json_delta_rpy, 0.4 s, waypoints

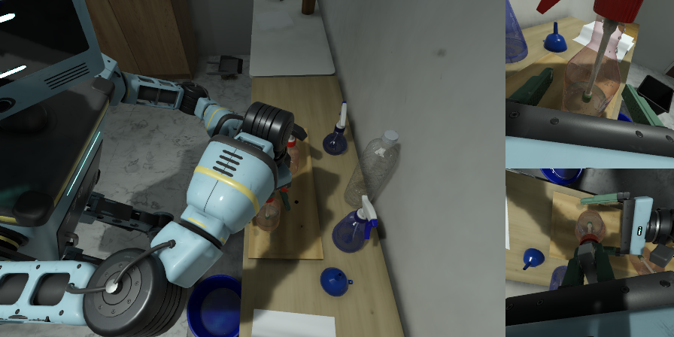R 572 -10 192, 0 1 -100, -46 89 1, 16. L 571 -9 69, 33 -91 -27, -94 -34 1, 104. Base. Camera 572 -330 720, -6 58 -81, 100 3 -5

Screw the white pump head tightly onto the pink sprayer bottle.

{"right": {"position": {"x": -0.1, "y": 0.2, "z": 0.1}, "grip": 0.00}, "left": {"position": {"x": 1.2, "y": -0.7, "z": -0.2}, "rotation": {"roll": 0.0, "pitch": 0.0, "yaw": 0.1}}, "base": {"forward": 0.0, "left": 0.1, "turn_left": 0.0}}
